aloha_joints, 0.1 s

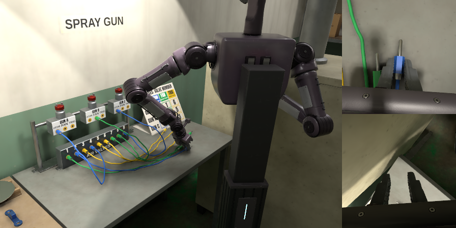R joints -35 12 -11 138 2 -74 111, 354 -173 215, 45 6 -89, -89 12 -44, 28. L joints 0 60 -59 102 -12 -18 38, 321 197 17, 33 -38 -87, -75 -66 0, 16. Torso joints 903. Base. Camera -1105 417 846, 91 -8 -40, -7 -100 3
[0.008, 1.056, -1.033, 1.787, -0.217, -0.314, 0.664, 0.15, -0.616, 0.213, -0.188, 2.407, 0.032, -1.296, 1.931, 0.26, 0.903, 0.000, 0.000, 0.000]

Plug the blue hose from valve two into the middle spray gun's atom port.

[0.003, 1.079, -1.027, 1.820, -0.220, -0.322, 0.677, 0.00, -0.617, 0.214, -0.189, 2.408, 0.032, -1.296, 1.932, 0.26, 0.903, 0.000, 0.000, 0.000]
